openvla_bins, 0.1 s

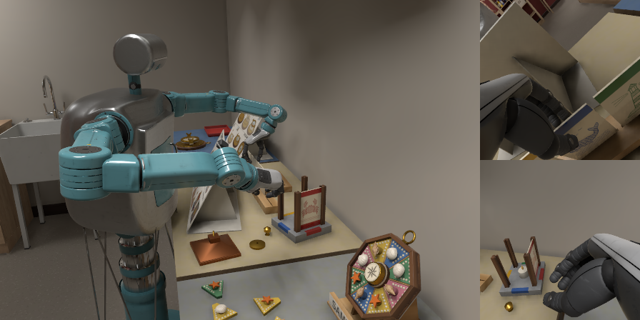R 61 83 995, -6 45 89, 99 -8 11, 15, tips 15 32 124, 21 61 125, 4 62 126. L 61 -3 1620, 4 95 32, 97 -11 20, 23, tips 15 -28 125, 21 -66 126, 4 -66 125. Base. Camera 648, -4 -95 -32

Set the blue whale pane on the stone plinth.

128 128 128 128 128 128 40 128 128 128 128 128 128 128 128 128 128 128 128 128 128 128 34 128 126 128 128 129 128 128 130 128 128 128 128
